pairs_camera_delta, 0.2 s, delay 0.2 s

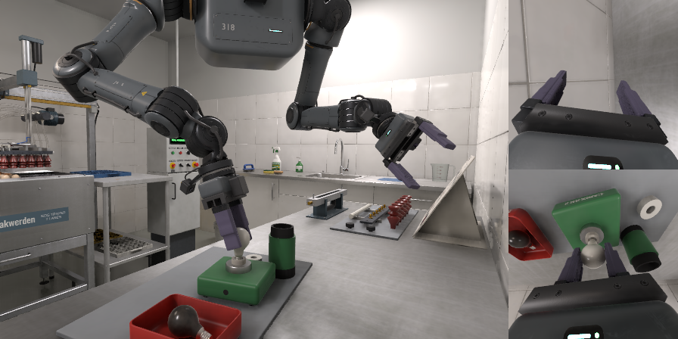R -30 134 590, 31 95 -7, 36 -5 93, 42. L 350 -10 618, 25 64 -73, -36 76 54, 94. Base. Camera 282, 1 -100 -7

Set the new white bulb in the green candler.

R: position x=+1 y=+2 z=+0 rotation rx=-0.5 ry=+51.4 rz=+3.1 grip=-6 | L: position x=+0 y=+0 z=+0 rotation rx=+0.0 ry=+0.0 rz=-0.1 | base forward=+0 left=+0 turn_left=+0.0
